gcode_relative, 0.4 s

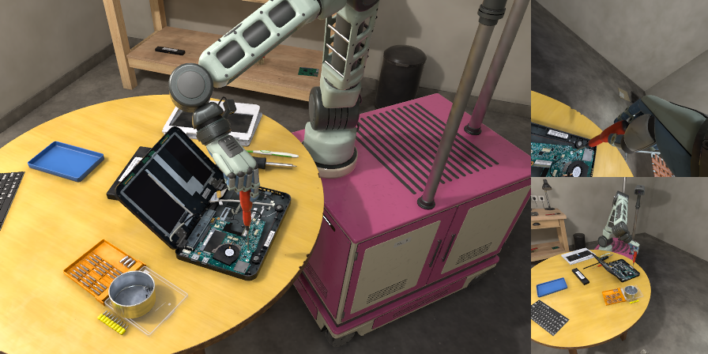R 693 281 944, 2 12 -99, -39 91 10, 3, tips 14 33 104, 16 62 108, 5 34 54, -8 32 49, -18 32 45. Camera 917 862 1523, -32 -68 -66, -91 42 0

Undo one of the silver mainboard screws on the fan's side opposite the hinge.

G91 G1 X2.1 Y0.9 Z0.0 A0.2 B-0.6 C13.6 S0.0
